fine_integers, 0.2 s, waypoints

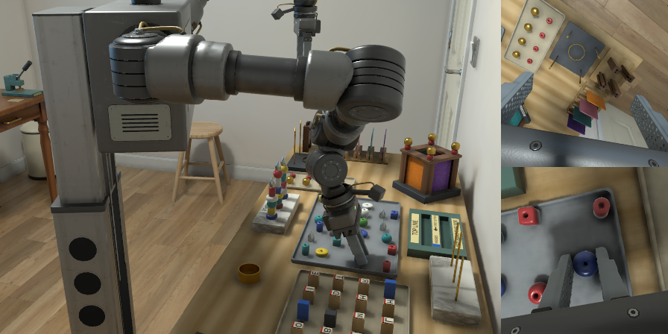R 491 -207 21, 39 -13 -91, -33 -95 0, 27. L 447 380 333, 0 0 -100, 0 100 0, 110. Camera 200 -1146 592, 6 93 -36, 100 -6 0
49107,-20715,2073,29647,-4957,6346,2685,44723,38015,33347,17,31412,-3,11000

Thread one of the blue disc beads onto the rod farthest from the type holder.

49397,-21122,3660,29654,-4951,6336,2185,44699,37996,33365,16,31411,-1,11000
